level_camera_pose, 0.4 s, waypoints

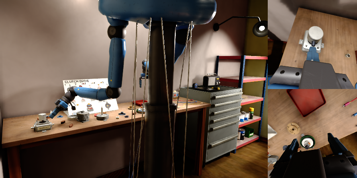R 117 250 1808, 0 100 0, 97 0 23, 94. L -549 382 1235, -59 71 -39, -55 0 83, 0. Base. Camera 464, 0 15 99, 100 -1 0
R529562702500600500597500523094 L363596559441571461445500583000 B500500500

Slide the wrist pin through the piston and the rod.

L359596556441571461445500583000
